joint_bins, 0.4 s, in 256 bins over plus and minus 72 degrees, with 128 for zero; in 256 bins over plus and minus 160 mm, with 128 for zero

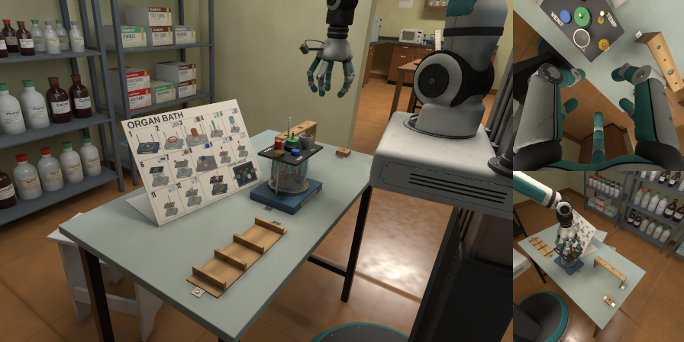R joints 36 -2 128 0 54 67, 365 -225 338, 0 0 -100, -23 -97 0, 75, tips 0 -46 147, 43 -14 147, 27 37 147, -27 37 147, -43 -14 146. Torso joints 771. Base. Camera 117 830 552, 38 -82 -43, -90 -44 5

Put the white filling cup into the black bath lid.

done
